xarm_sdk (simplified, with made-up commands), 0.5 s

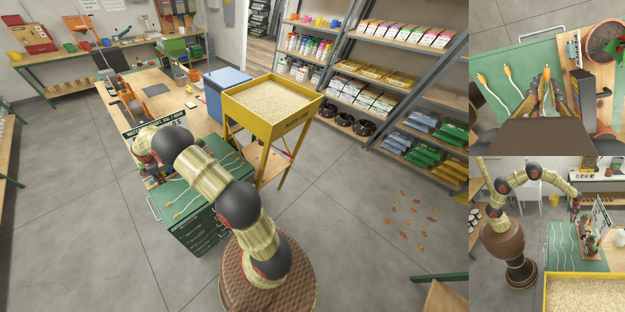R 706 157 91, 0 -1 -100, 98 -19 0, 11. Base. Camera 40 145 907, 50 -42 -76, -63 -77 1
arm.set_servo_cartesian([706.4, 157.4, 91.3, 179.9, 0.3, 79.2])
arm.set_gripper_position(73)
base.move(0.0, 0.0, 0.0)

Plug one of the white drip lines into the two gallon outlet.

arm.set_servo_cartesian([701.2, 124.6, 92.1, 180.3, 0.4, 56.9])
arm.set_gripper_position(2)
